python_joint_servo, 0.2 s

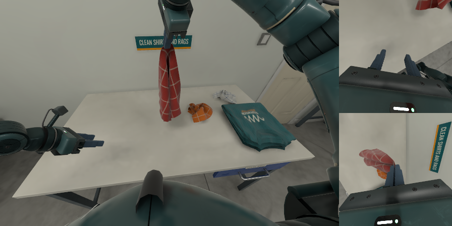R joints 110 22 -71 89 77 -97 -35, 535 -52 1295, 59 10 -80, 79 15 60, 2. L joints 54 87 -66 133 80 -44 11, 393 247 1003, 44 -43 -79, -61 -79 10, 52. Torso joints 446. Base. Head -7 43. Camera 112 -10 1380, 73 -9 -68, -12 -99 0
right.servo_j([1.918, 0.384, -1.243, 1.559, 1.343, -1.686, -0.614])
right.gripper.move(0.002)
left.servo_j([0.941, 1.523, -1.147, 2.323, 1.388, -0.775, 0.194])
left.gripper.move(0.052)
torso.move(0.446)
base.move(0.000, 0.000, 0.000)
head.move(-0.119, 0.750)

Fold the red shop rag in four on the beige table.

right.servo_j([1.889, 0.409, -1.225, 1.574, 1.372, -1.658, -0.707])
right.gripper.move(0.000)
left.servo_j([0.916, 1.517, -1.163, 2.314, 1.391, -0.690, 0.122])
head.move(-0.120, 0.750)
